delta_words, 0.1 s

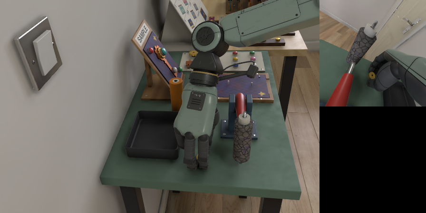R 50 511 502, 0 100 0, -42 0 -91, 24, tips 19 35 148, 31 77 149, 8 79 149, -14 51 68. Base. Camera 530, -6 58 81, 100 10 0

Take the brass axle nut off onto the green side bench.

R up 2 tipaway 0 open 3t500499500i499499500m500500500r500499500 B500500500
